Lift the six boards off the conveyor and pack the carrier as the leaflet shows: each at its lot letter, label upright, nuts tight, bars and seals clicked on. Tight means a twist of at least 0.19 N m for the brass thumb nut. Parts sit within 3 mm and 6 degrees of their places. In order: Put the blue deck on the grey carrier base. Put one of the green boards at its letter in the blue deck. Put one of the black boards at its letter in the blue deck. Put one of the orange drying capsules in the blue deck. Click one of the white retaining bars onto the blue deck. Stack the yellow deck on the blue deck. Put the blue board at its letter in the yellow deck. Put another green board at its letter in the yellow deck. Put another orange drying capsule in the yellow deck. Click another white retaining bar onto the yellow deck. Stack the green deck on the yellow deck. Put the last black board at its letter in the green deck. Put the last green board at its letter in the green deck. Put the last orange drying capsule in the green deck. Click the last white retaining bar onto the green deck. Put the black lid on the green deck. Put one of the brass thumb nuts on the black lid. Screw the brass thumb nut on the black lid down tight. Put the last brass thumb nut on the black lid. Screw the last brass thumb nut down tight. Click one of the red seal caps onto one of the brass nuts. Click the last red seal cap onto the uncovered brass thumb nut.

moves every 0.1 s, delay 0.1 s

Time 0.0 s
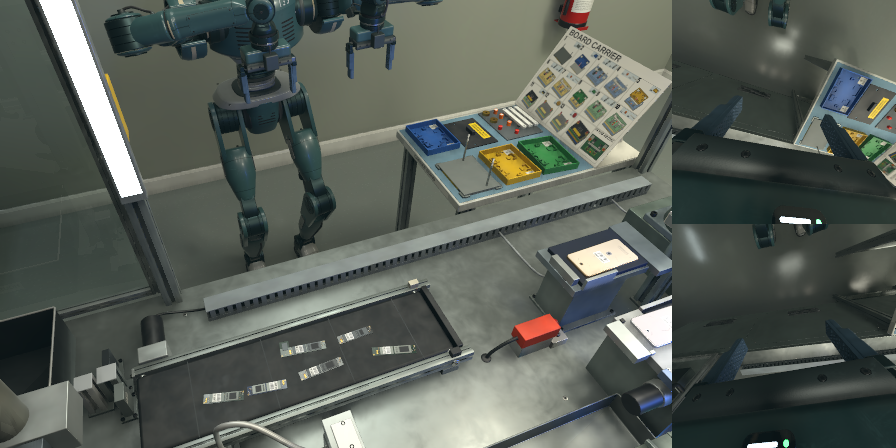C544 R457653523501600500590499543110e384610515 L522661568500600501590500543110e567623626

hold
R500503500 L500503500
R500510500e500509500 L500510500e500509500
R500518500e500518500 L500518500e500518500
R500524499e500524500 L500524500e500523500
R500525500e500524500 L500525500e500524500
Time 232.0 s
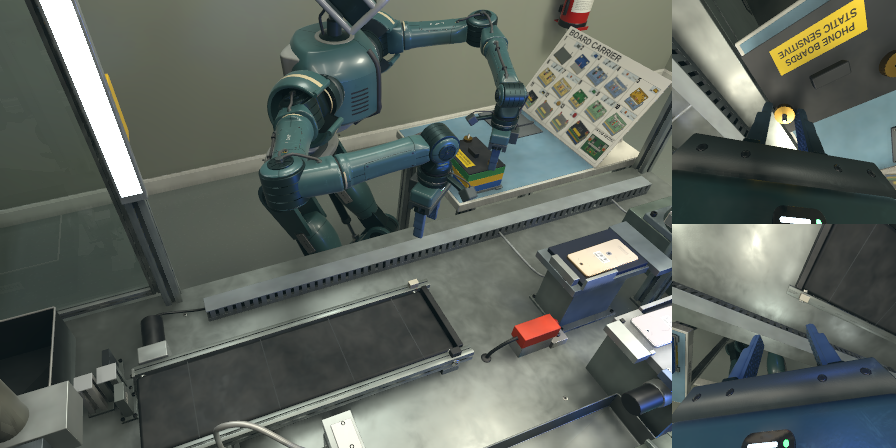C544 R548687441500600500446500416060e475641422 L609711526500600501525499597032e604642599

L500501500499442501500
L500500500500442501500
L500500500500443500500
L500500500500447500500e499494498
L500500500500467500500
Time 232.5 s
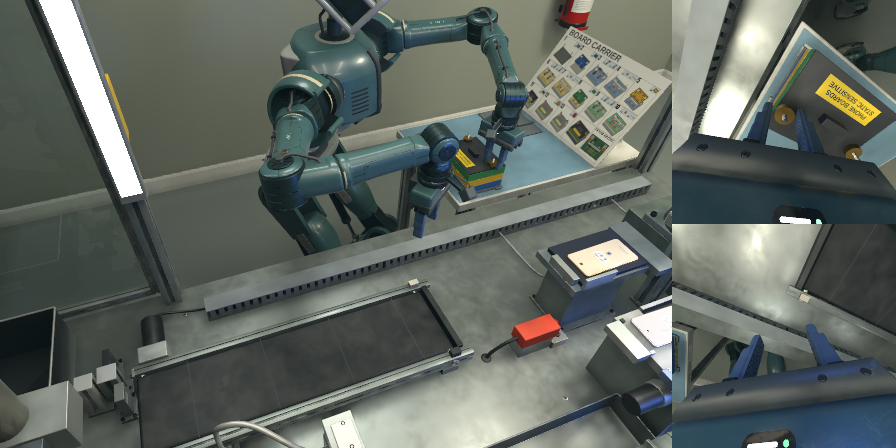C544 R548687441500600500446500416060e475641422 L609711526500600500428500570032e603640599

L500500500500488500500
hold
L500500500500500500489
hold
hold
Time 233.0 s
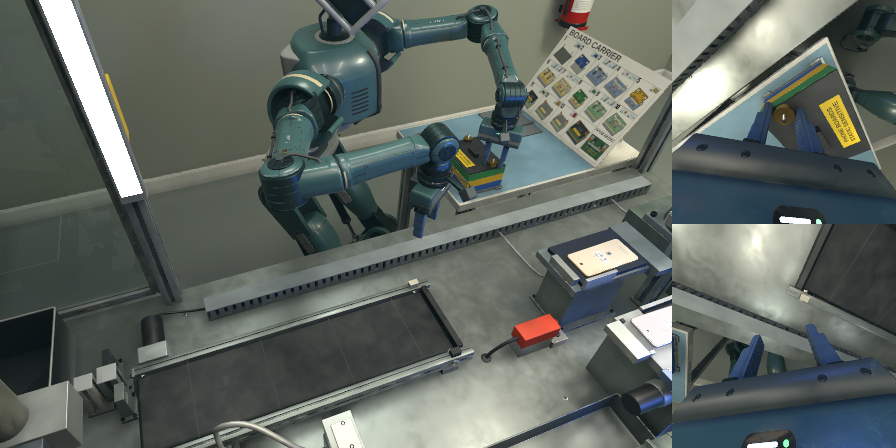C544 R548687441500600500446500416060e475641422 L609711526500600500411500546032e603639599

hold
hold
L501500500500500500496
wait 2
L501500500500523500500
L501500500500547500500
L501500500500557500500e501504500
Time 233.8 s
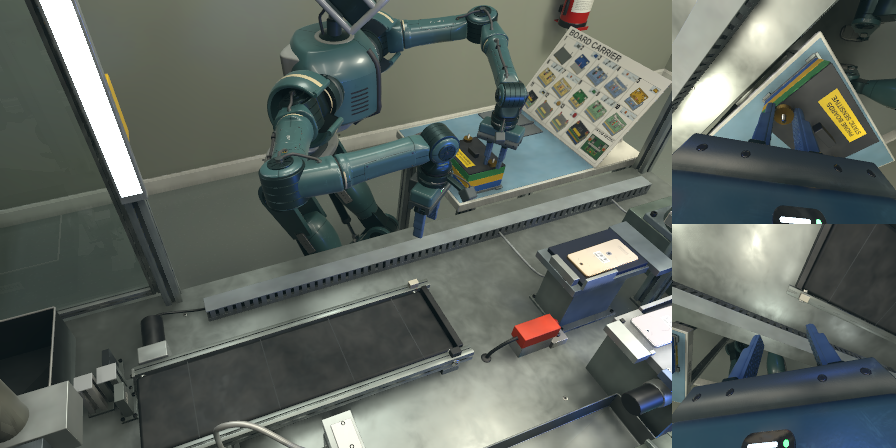C544 R548687441500600500446500416060e475641422 L609711526500600501423500564025e603639599

L501500500500557500500
L501500499500557500500
L501500499500557500500e500503501
L501500499499557500500
L501500499499557499500
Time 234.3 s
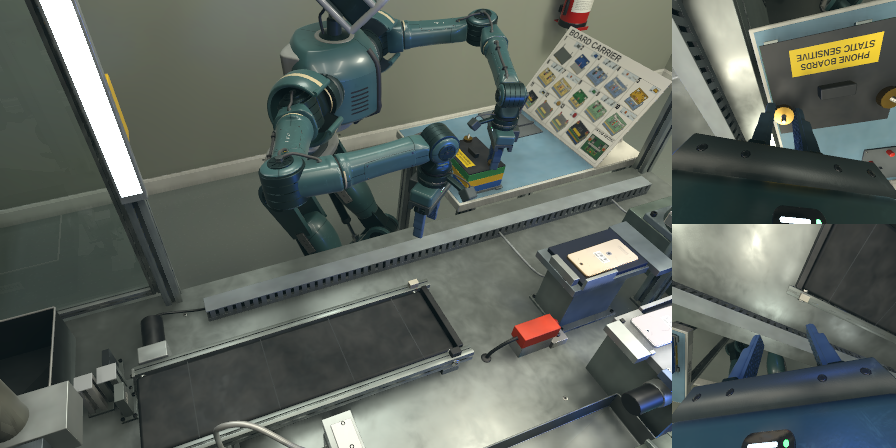C544 R548687441500600500446500416060e475641422 L609711526500600501515499599025e603642599

L501500499499559499500e500501502
L501500499500557500500
L501500499500558500500
L501500499499558500500e501504499
L501500499499557500500
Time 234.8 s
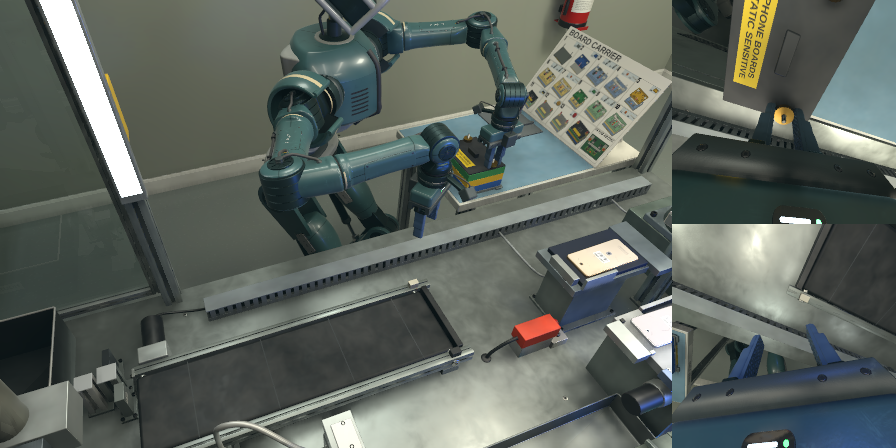C544 R548687441500600500446500416060e475641422 L609711526500600501593500536025e604643600

L501500498499558500500
L500500498499558500500e500502500
L500500499499557500500
L500500499499558499500
L500500499499558499500e500500501
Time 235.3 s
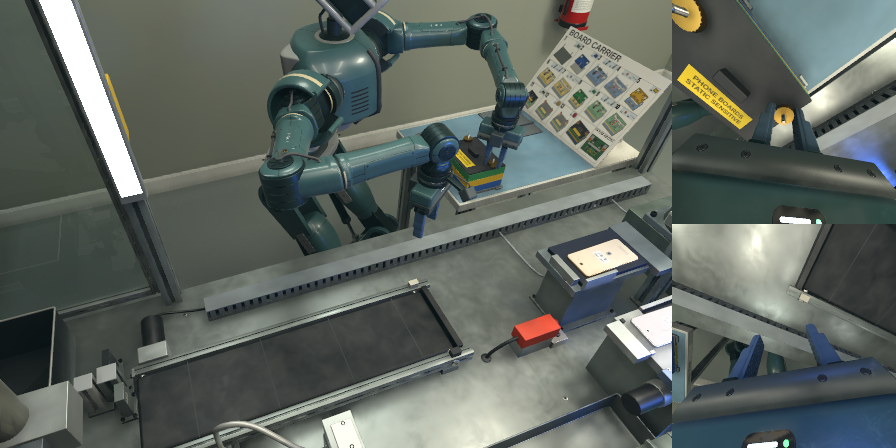C544 R548687441500600500446500416060e475641422 L609711526500600501578501438025e604645600

L500500499500557500500
L500500499500557500500
L500500499500557500500e500501501
L500500499499557500500
L500500499499557500500
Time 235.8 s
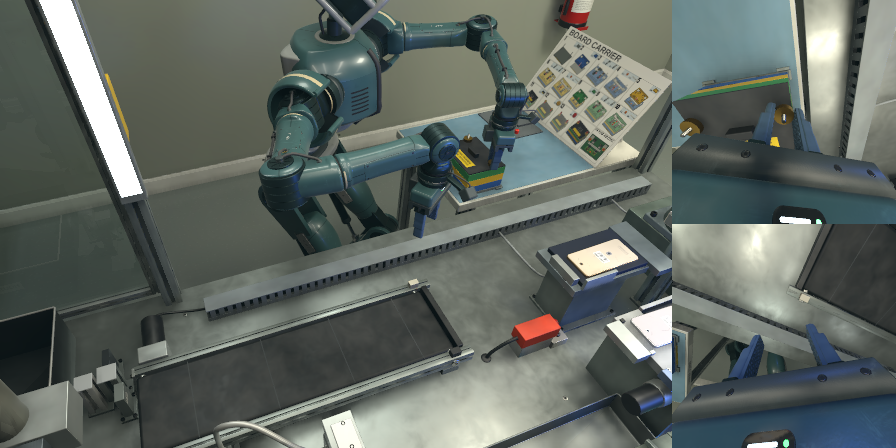C544 R548687441500600500446500416060e475641422 L609711526500600501485501401025e604646600

L500500499499556500500e500501502
L500500499499557500500
L500500500500553500510
L500500500500535500507
hold
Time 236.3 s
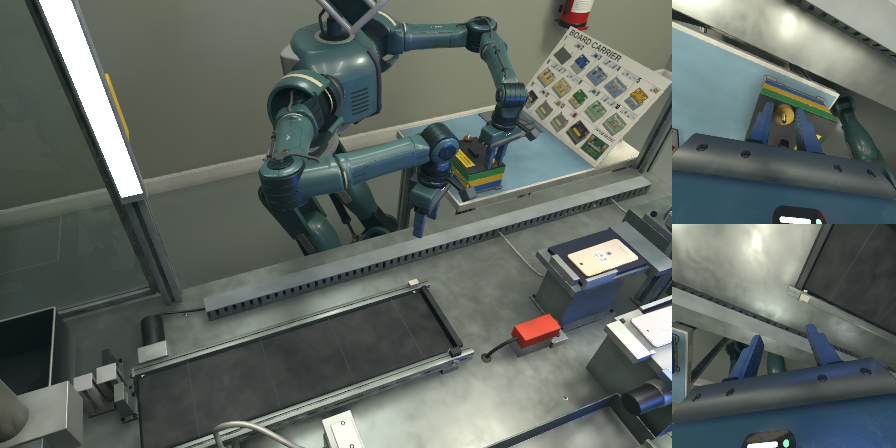C544 R548687441500600500446500416060e475641422 L609711526500600501410500457034e604647600

L500500500
L500500500500496500500
L500500500500477500500
L500500500500456500500e500497499
L500500500500445500500
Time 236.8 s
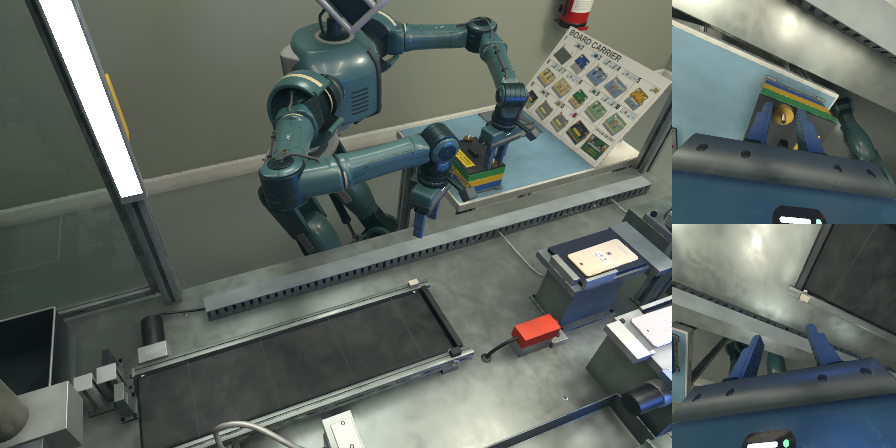C544 R548687441500600500446500416060e475641422 L609711526500600501419500442032e604647600

L500500500500444500500
L500501500500443500500e500498499
L500500500500443500500
L500500500500444500500e499495500
L500500500500443500500
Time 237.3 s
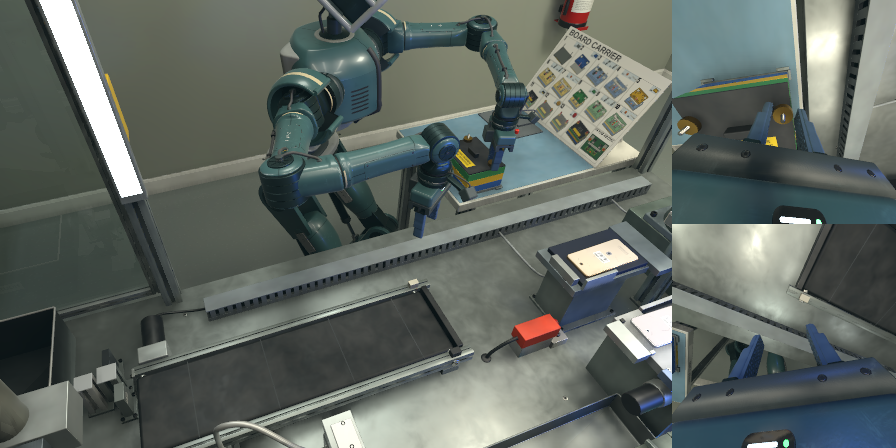C544 R548687441500600500446500416060e475640422 L609711526500600501509501400032e604646600

L500499500500443500500
L500499500500444500500
L500501501500444500500e500496501
L500500500500444500500
L500500500500442501500
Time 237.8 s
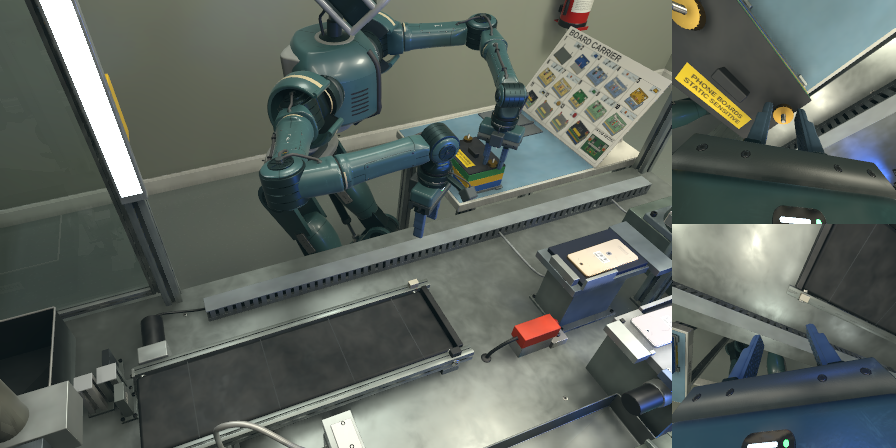C544 R548687441500600500446500416060e476641422 L609711526500600501590500457032e604645600

L500501500500443501500e500499498
L500500500500443500500
L500499499500443500500
L500500500500443500500e499495499
L500500500500443500500
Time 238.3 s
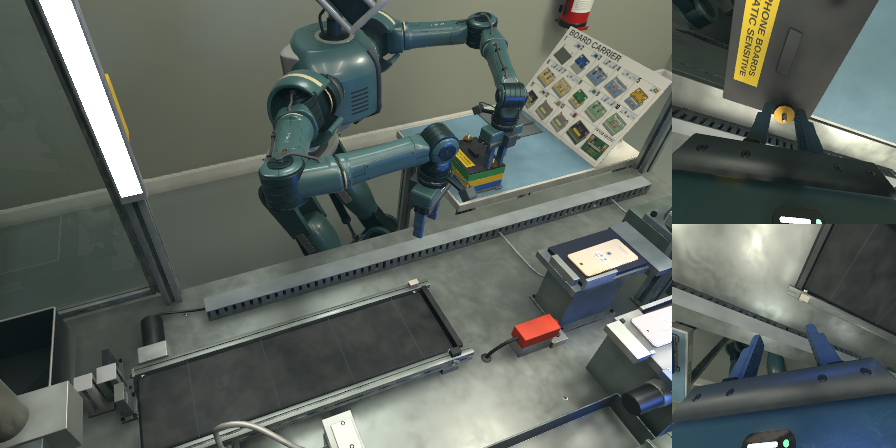C544 R548687441500600500446500416060e475641422 L609711526500600501583500556032e604644600

L500500500500443500500
L500499500500444500500
L500500500500444500500e500496499
L500500500500442500500
L500500500499443500500e499493501
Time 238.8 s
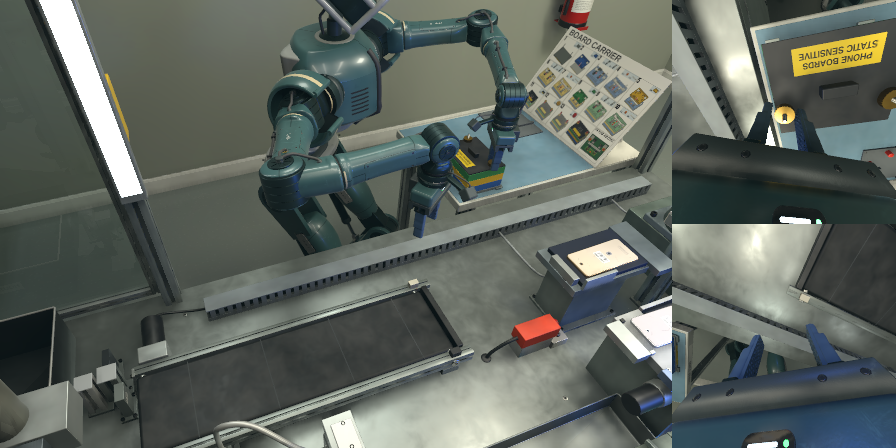C544 R548687441500600500446500416060e475641422 L609711526500600501494499600032e603642599

L500501500499443500500
L500500500500444500500
L499500500500447501500
L500500500500466501500
L500500500500487500500
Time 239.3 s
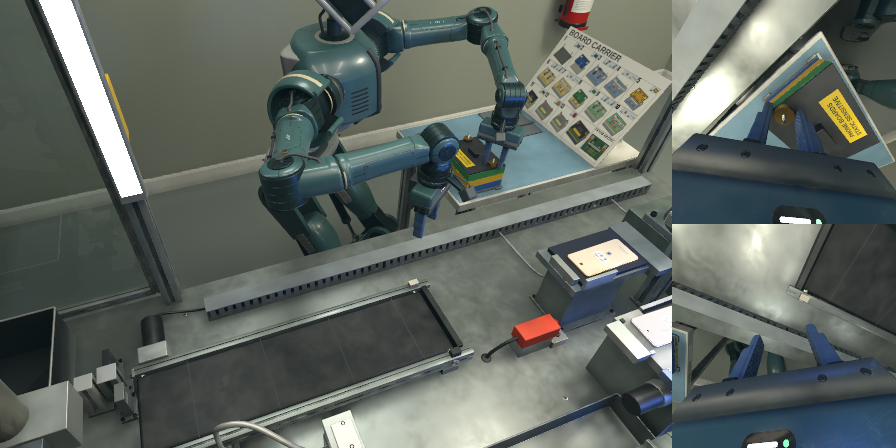C544 R548687441500600500446500416060e475641422 L609711526500600500413500550032e603640599

hold
L500500500500501500484
L500500500500501500500
hold
hold
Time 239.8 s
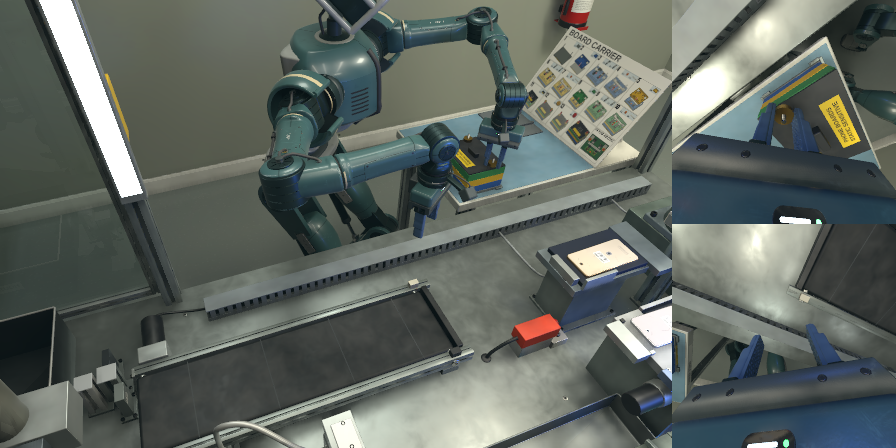C544 R548687441500600500446500416060e475641422 L609711526500600501411500546024e603640599

hold
L501500500500500500492
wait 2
L501500500500522500500e500499499
L501500500500543500500
L501500500500553500500
L501500500500554500500e500501501
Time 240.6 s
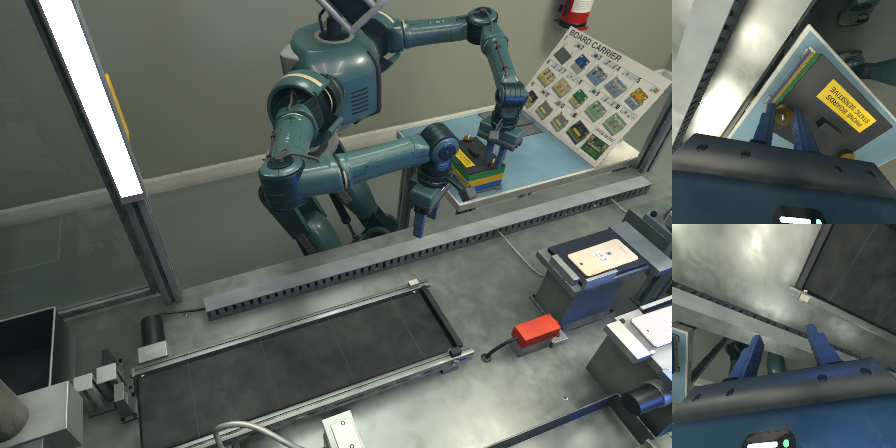C544 R548687441500600500446500416060e475641422 L609711526500600501429499570023e603640599

L501500500500554500500
L501500499500554500500
L501500499499554500500
L501500499499554500500e500501502
L501500499499554500500
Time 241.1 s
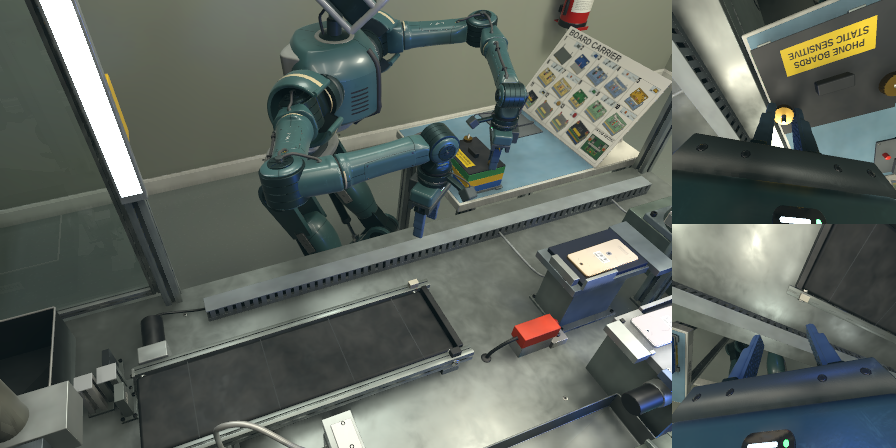C544 R548687441500600500446500416060e475641422 L609711526500600501528499596023e604642599

L501500499499554499500
L501500499499554499500
L501500499499554500500e500500501
L501500499499554500500
L501500498499554500500
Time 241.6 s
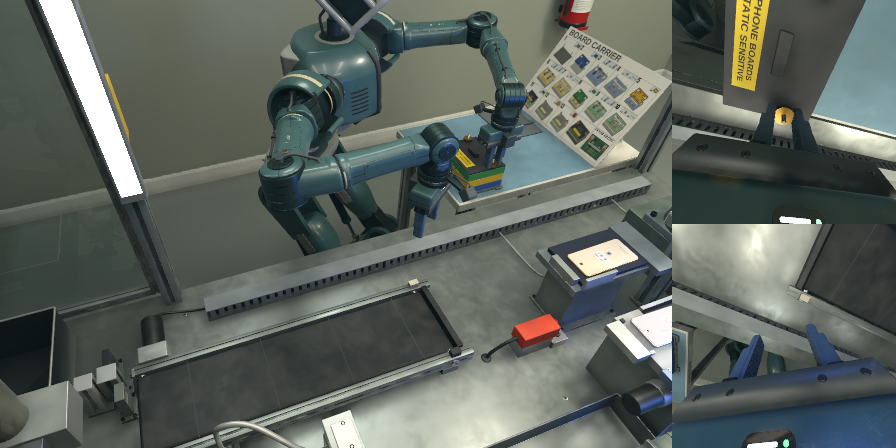C544 R548687441500600500446500416060e475641422 L609711526500600501595500530023e604643600

L501500498499554500500
L500500498499554500500e500501501
L500500499499554500500
L500500499499554500500
L500500499499554500500e500501501
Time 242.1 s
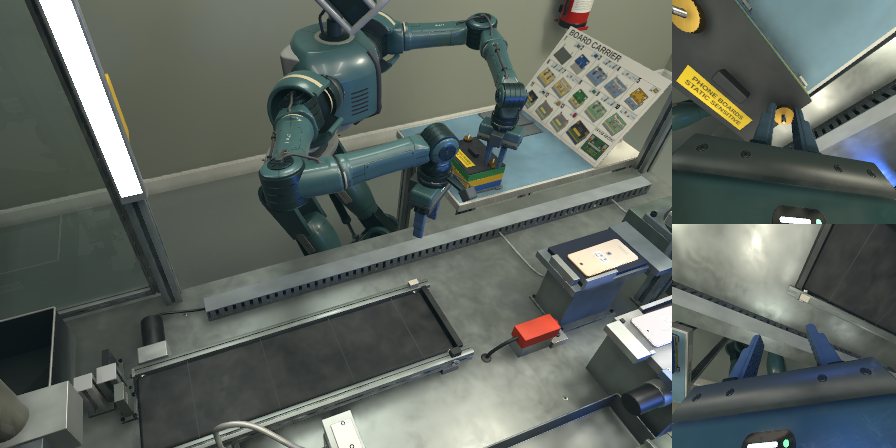C544 R548687441500600500446500416060e475641422 L609711526500600501578501438023e604645600

L500500499499554500500
L500500499500554500500
L500500499500551500500
L500500499500539500500e500499501
L500500499500527500500
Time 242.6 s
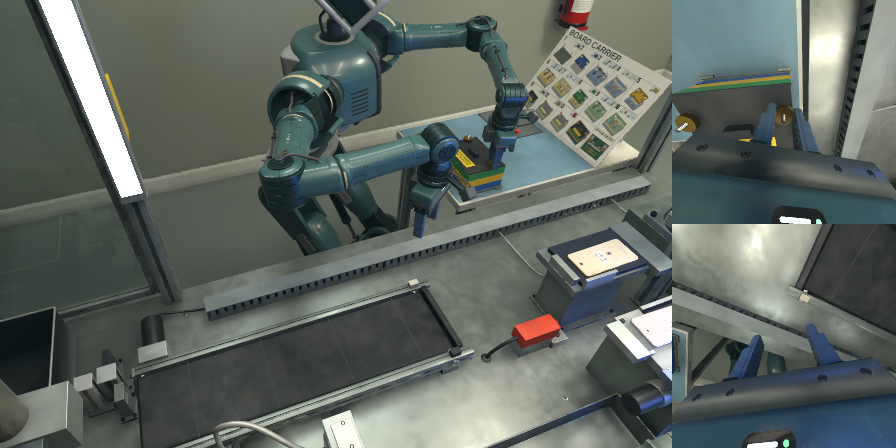C544 R548687441500600500446500416060e475641422 L609711526500600501495501400023e604646600

L500500499500520500500
L500500499499519500500
L500500499499519500500
L500500499500519500500
L500500499500519500500
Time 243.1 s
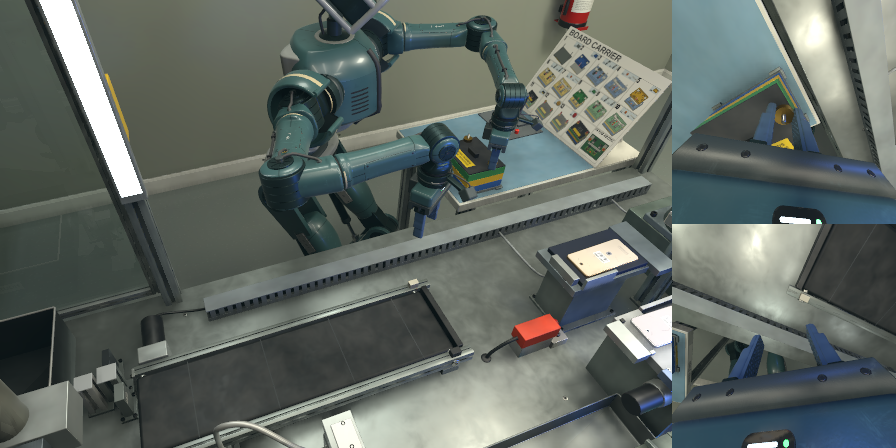C544 R548687441500600500446500416060e475641422 L609711526500600501459501409023e604646600

L500500500499518500500
L500500500499518500500
L500500500500518500500
L500500500500514500500e500498499
L500500500500509500500
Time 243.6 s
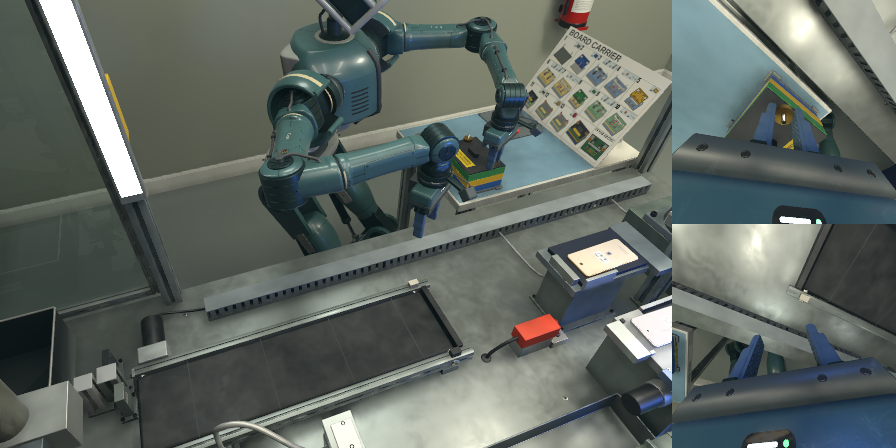C544 R548687441500600500446500416060e475641422 L609711526500600501434501425023e604647600

L500500500500507500500
R500500500 L500500500500498500500
hold
hold
hold
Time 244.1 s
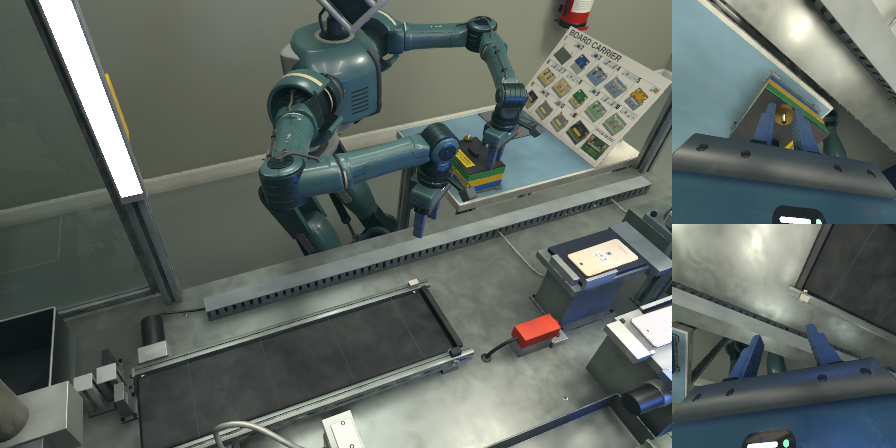C544 R548687441500600500446500416060e475641422 L609711526500600501430501429023e604647600

hold
L500500500500504500500
L500500500500509500500
L500500500500512500500
L500500500500512500500
L500500500500509500500
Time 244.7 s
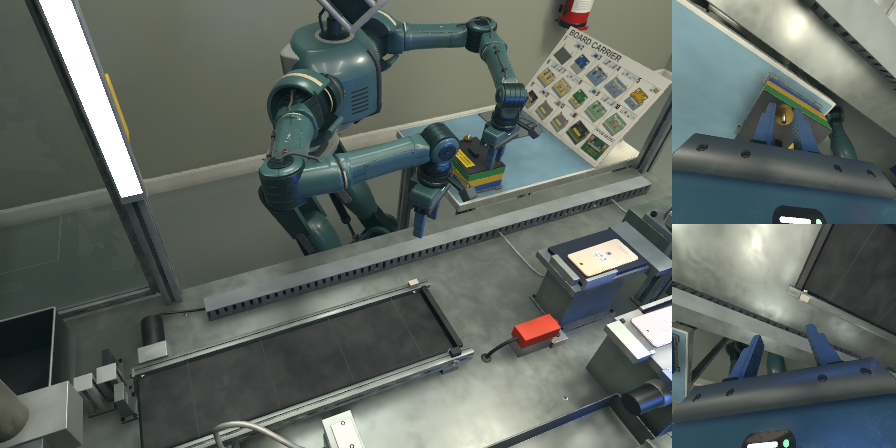C544 R548687441500600500446500416060e475641422 L609711526500600501422500437023e604647600

hold
hold
L500500500500501500511
hold
hold
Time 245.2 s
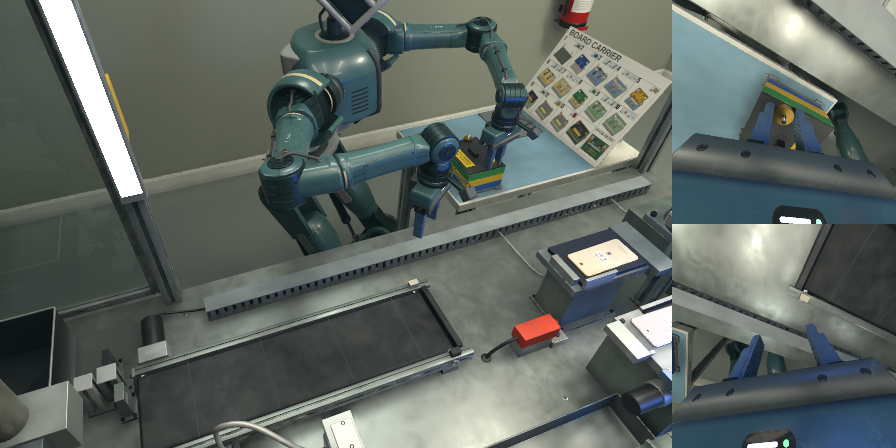C544 R548687441500600500446500416060e475641422 L609711526500600501419500441027e604647600

hold
L500499500
L500494500
L500488501
L501478505
L503472511500499500500
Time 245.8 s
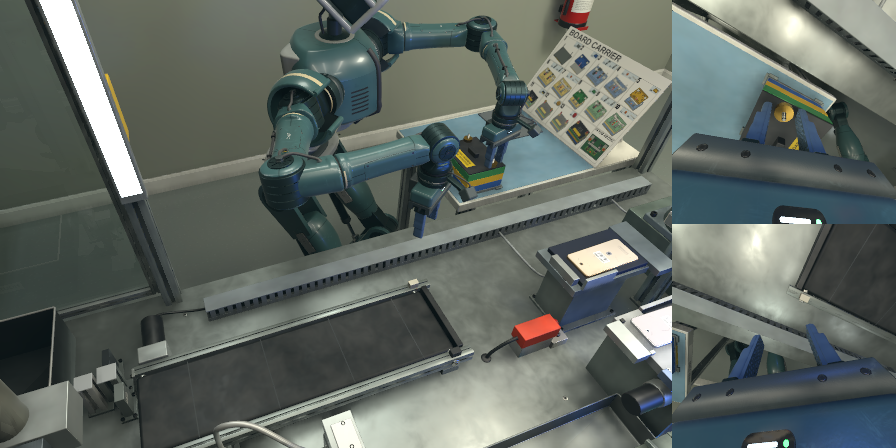C544 R548687441500600500446500416060e475641422 L609709526500600501419500442034e604646600

L508475524500495500500e498487524
L513484538500490500497e496489537
L517492547500487500500
L517498549500486500500
L517501549500485501500
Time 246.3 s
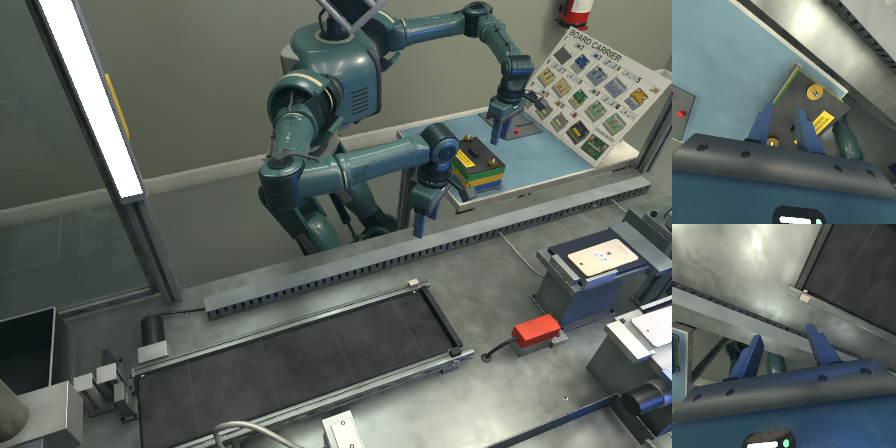C544 R548687441500600500446500416060e475641422 L614699538500600500425500434031e603641615

L517502549500485501495
L517505550500485500500e485502540
L517509549501486500497
L517513549501486500500
L516516547500486500500
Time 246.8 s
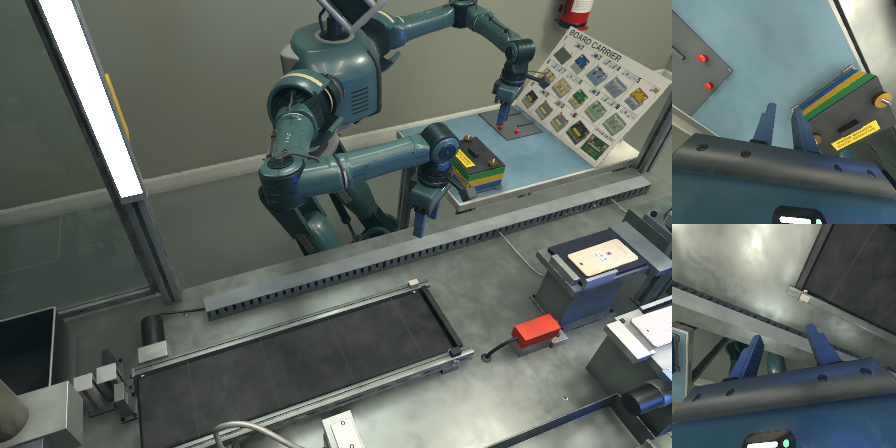C544 R548687441500600500446500416060e475641422 L624700567500600500448500415023e596643637

L516518547500485500500
L517518547500485500500
L517519546500485500500
L516520545500486499497
L512526536500489500500e488505513
